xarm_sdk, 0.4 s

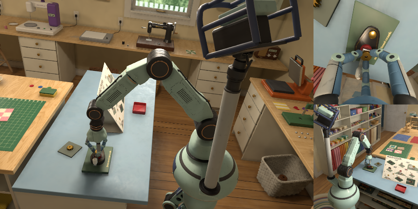R 476 142 83, -1 0 -100, -100 -10 1, 22, tips 0 -18 146, 17 10 146, -16 10 146. Base. Camera 75 924 958, 15 -82 -55, -96 -25 12
arm.set_servo_cartesian([476.2, 142.3, 83.1, 179.4, -0.2, -84.4])
arm.set_gripper_position(130)
arm.move_thumb(0.0, -17.7, 145.5)
arm.move_index(16.8, 10.1, 146.3)
arm.move_middle(-16.5, 9.8, 145.8)
base.move(0.0, 0.0, 0.0)

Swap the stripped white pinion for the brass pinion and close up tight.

arm.set_servo_cartesian([477.0, 142.9, 82.7, 179.4, -0.2, -104.6])
arm.set_gripper_position(166)
arm.move_thumb(0.0, -21.4, 145.6)
arm.move_index(19.9, 11.7, 146.6)
arm.move_middle(-19.6, 11.6, 146.0)
base.move(0.0, 0.2, 0.0)
